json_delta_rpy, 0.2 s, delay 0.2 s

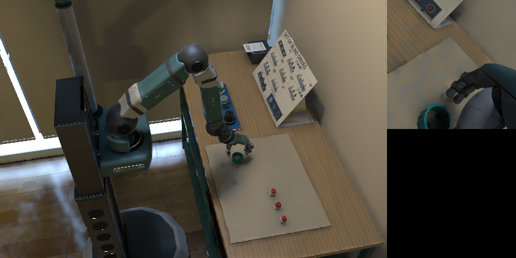R 523 44 58, 0 0 -100, 100 6 0, 64, tips 15 7 125, 24 86 125, 6 86 125. Base. Camera 120 -1072 1434, 13 68 -72, 98 -20 -1

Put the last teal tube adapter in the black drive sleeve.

{"arm": {"position": {"x": 0.1, "y": -0.9, "z": -14.8}, "rotation": {"roll": -0.1, "pitch": 0.0, "yaw": -0.6}, "grip": 0.55, "thumb": {"thumb_x": 0.0, "thumb_y": 2.6, "thumb_z": 0.0}, "index": {"index_x": 0.0, "index_y": -3.0, "index_z": 0.0}, "middle": {"middle_x": 0.0, "middle_y": -2.6, "middle_z": 0.0}}}
